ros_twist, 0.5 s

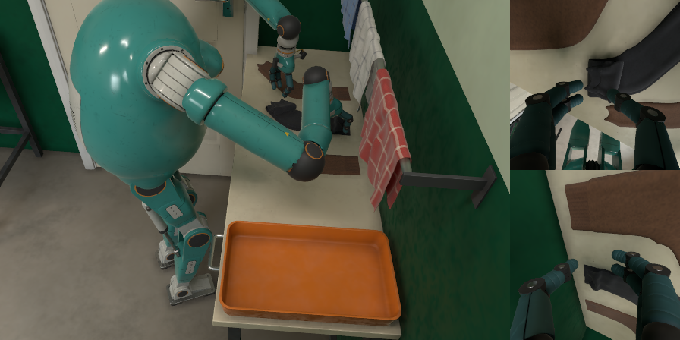R 500 -200 863, 42 -3 -91, -83 40 -39, 49, tips 0 -34 145, 12 32 147, -12 32 147. L 434 56 865, 0 5 -100, 10 -99 -4, 34, tips 0 26 145, 12 -25 147, -12 -25 146. Base. Camera -163 -1037 1760, 30 62 -72, 92 -39 4

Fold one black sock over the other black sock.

right_twist: {linear: {x: 0.000, y: 0.000, z: 0.000}, angular: {x: 0.00, y: 0.00, z: 0.00}}
right_gripper: {position: 0.049}
right_thumb: {thumb_x: 0.000, thumb_y: 0.000, thumb_z: 0.000}
right_index: {index_x: 0.000, index_y: 0.000, index_z: 0.000}
right_middle: {middle_x: 0.000, middle_y: 0.000, middle_z: 0.000}
left_twist: {linear: {x: -0.002, y: 0.018, z: -0.037}, angular: {x: -0.37, y: -0.03, z: 0.00}}
left_gripper: {position: 0.034}
left_thumb: {thumb_x: 0.000, thumb_y: 0.000, thumb_z: 0.000}
left_index: {index_x: 0.000, index_y: 0.000, index_z: 0.000}
left_middle: {middle_x: 0.000, middle_y: 0.000, middle_z: 0.000}
cmd_vel: {linear: {x: 0.000, y: 0.000}, angular: {z: 0.000}}
